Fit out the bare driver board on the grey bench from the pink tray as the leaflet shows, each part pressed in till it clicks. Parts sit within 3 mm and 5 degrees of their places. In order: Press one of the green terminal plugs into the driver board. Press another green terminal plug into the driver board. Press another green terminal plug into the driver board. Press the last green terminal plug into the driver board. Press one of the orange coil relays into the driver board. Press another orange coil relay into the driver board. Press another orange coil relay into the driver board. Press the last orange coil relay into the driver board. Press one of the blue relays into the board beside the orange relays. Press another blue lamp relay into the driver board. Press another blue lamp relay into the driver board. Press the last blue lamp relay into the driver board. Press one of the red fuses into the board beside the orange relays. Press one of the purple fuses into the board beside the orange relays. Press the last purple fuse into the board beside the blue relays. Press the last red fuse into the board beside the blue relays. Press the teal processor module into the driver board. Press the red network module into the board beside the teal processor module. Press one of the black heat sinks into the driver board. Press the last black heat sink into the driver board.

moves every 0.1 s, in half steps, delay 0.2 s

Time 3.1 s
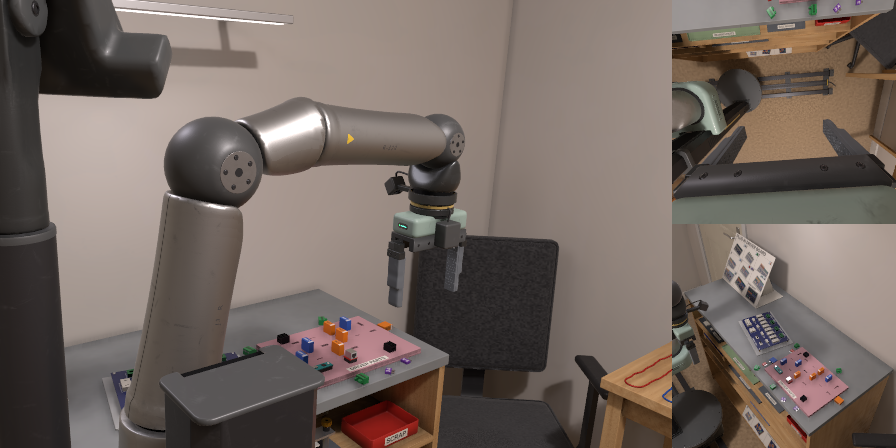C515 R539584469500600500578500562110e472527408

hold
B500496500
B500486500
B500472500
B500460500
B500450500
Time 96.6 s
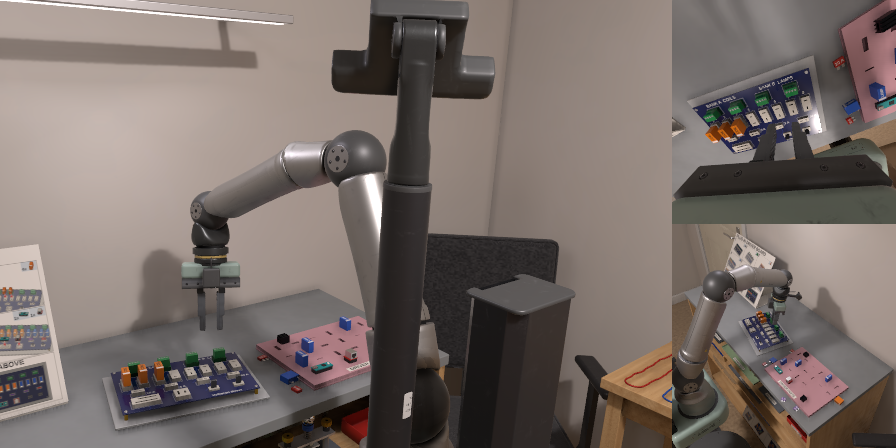C515 R452630537503598480599500516022e514537496

R600500573507532500500e541492499
R601502572507530498500e534496501
R599500572507530498500
R599500572507532498500
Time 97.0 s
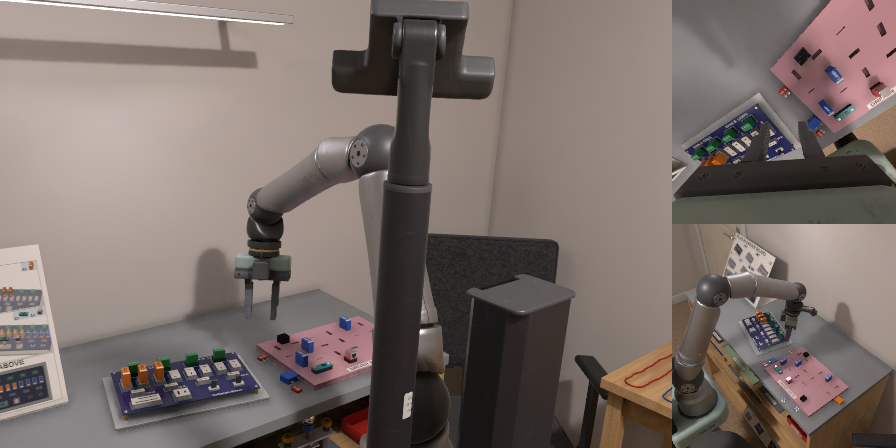C515 R475630553498599485600500491040e524535495

R599500572507532498500
R600500573507532498500
R600500573507532498500
R599500572507530498500
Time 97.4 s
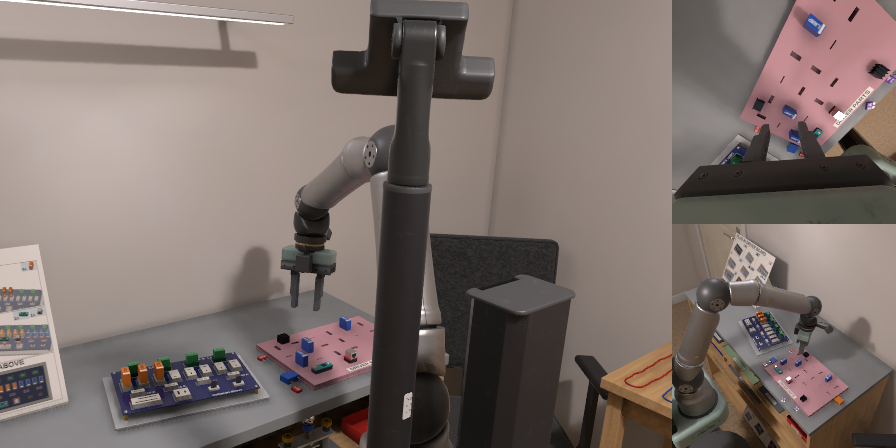C515 R497630569496599490594500467040e529536498

R599500572508530496500
R600502573508532496500
R600506570506532495500
R592520567505530496500
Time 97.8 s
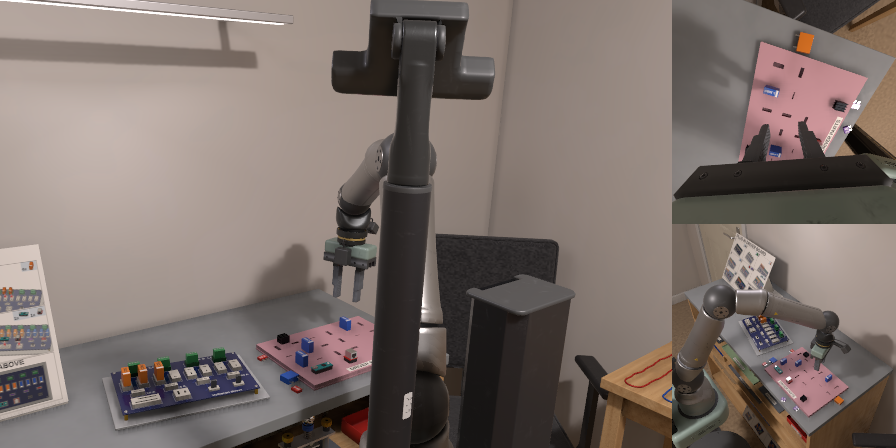C515 R520630586497600496583500445040e534539504

R581542559505526496500e525532549
R562564544504518495500e521534546
R534578525502510497500e511530538
R512568511
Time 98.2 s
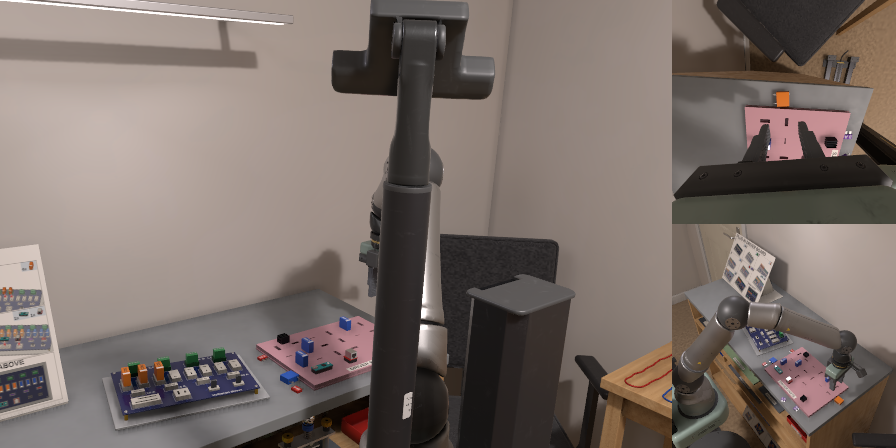C515 R538639598499600499571500430040e539546515

R503544502503502500500
R500522500
R498508499500500500500
hold
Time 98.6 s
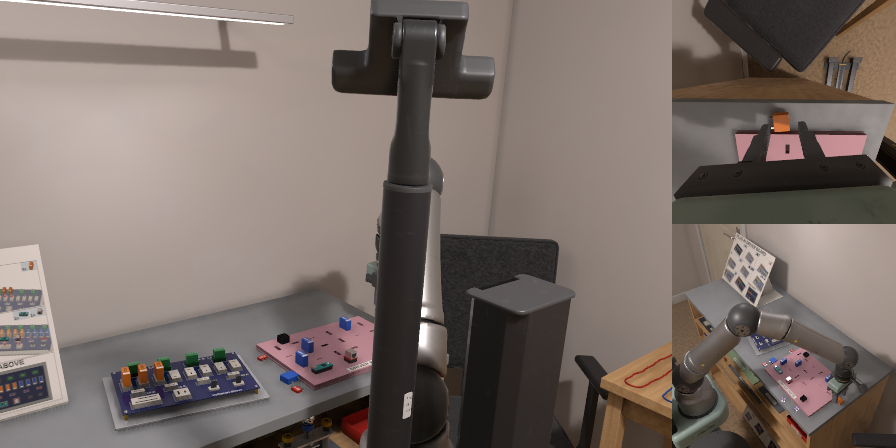C515 R539650600500600501569500428040e539549519

R500500500
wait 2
R496496505
R494490511
R496490509
R498494503
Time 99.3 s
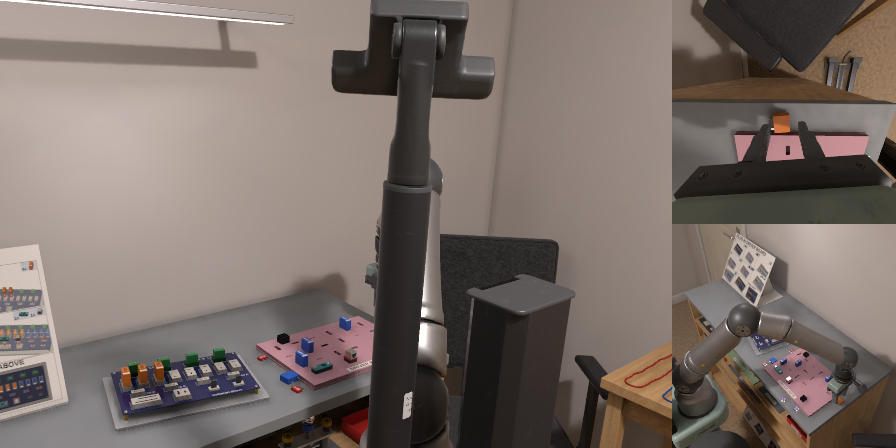C515 R539650601500600500569500428040e539550520

R499502502
R499508502
R500508500
R500506500
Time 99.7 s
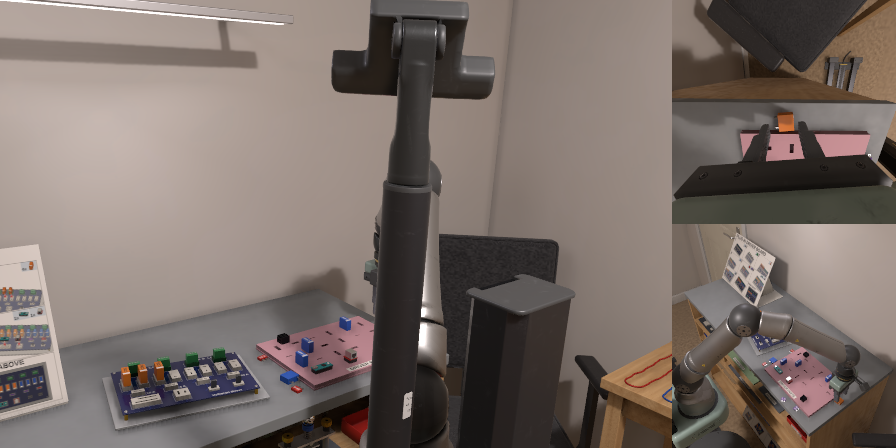C515 R538649602500600500569500428040e539550520

hold
hold
hold
hold
